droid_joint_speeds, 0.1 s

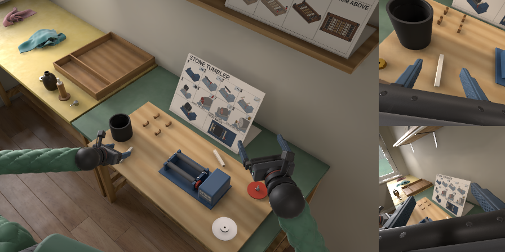R joints 56 33 -13 134 -123 74 24, 660 -142 446, 75 66 -7, 66 -75 2, 110. L joints 139 88 -145 140 -142 58 70, 625 421 82, 79 2 -62, 3 -100 1, 75. Torso joints 465. Base. Camera -13 -311 1248, 57 35 -74, 52 -86 0

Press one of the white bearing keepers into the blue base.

[0.00, 0.00, 0.00, 0.00, 0.00, 0.00, 0.00, 0.00, -0.03, -0.02, -0.01, -0.03, -0.02, -0.04, 0.02, 0.32, 0.000, 0.000, 0.000, 0.00]
